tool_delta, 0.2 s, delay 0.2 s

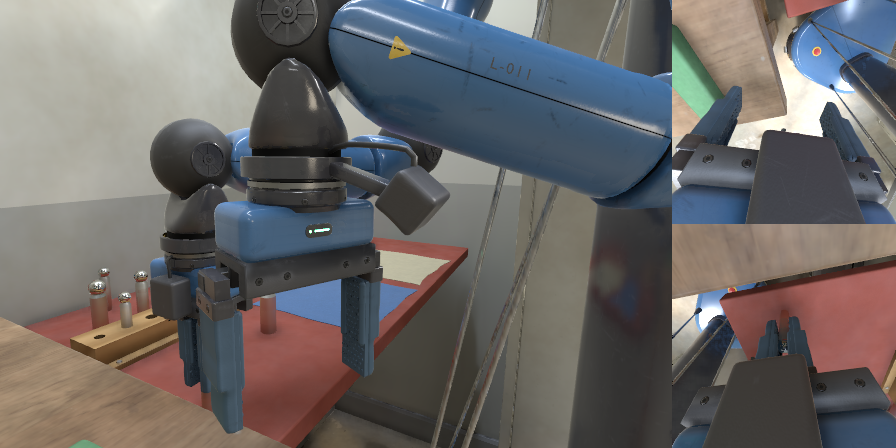R -136 225 376, 0 100 0, -87 0 49, 13. L -24 150 248, 0 100 0, 81 0 59, 94. Base. Camera 1082, 0 17 99, 100 -1 0

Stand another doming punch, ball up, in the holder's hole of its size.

R496563465500500500494 L500500500 B500500500
